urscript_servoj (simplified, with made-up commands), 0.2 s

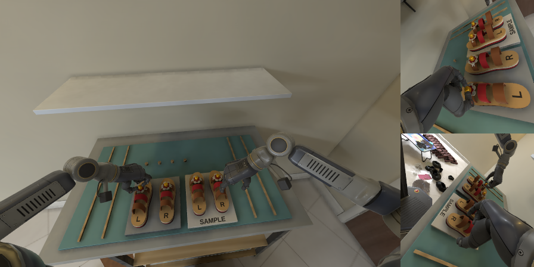R joints 51 71 -90 99 101 -71 -57, 400 -100 138, 0 0 -100, -17 99 0, 43, tips 15 7 125, 15 87 125, 7 43 74, -10 40 66, -22 39 59. L joints 84 72 -105 105 88 -50 -34, 414 260 87, -1 1 -100, -64 77 1, 3, tips 18 -34 105, 18 -60 107, 7 -43 71, -10 -40 63, -21 -39 56. Torso joints 603. Base. Camera 116 5 670, 73 4 -68, 5 -100 0
right: servoj([0.8908, 1.2422, -1.5755, 1.7294, 1.7682, -1.2307, -0.9877])
right: rq_move(141)
right: set_thumb([0.015, 0.007, 0.125])
right: set_index([0.015, 0.087, 0.125])
right: set_middle([0.007, 0.043, 0.074])
right: set_ring([-0.010, 0.040, 0.066])
right: set_little([-0.022, 0.039, 0.059])
left: servoj([1.4667, 1.2515, -1.8248, 1.8319, 1.5333, -0.8655, -0.5902])
left: rq_move(247)
left: set_thumb([0.018, -0.034, 0.105])
left: set_index([0.018, -0.060, 0.107])
left: set_middle([0.007, -0.043, 0.071])
left: set_ring([-0.010, -0.040, 0.063])
left: set_little([-0.021, -0.039, 0.056])
set_torso([0.603])
set_base([0.000, 0.000, 0.0000])

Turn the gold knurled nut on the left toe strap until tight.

right: rq_move(142)
right: set_little([-0.021, 0.039, 0.059])
left: servoj([1.3493, 1.2347, -1.7375, 1.6524, 1.7940, -1.0990, -1.1217])
left: rq_move(255)
left: set_thumb([0.018, -0.038, 0.103])
left: set_index([0.019, -0.054, 0.105])
left: set_middle([0.007, -0.043, 0.069])
left: set_ring([-0.010, -0.040, 0.060])
left: set_little([-0.021, -0.040, 0.054])
set_base([0.000, 0.000, 0.0002])
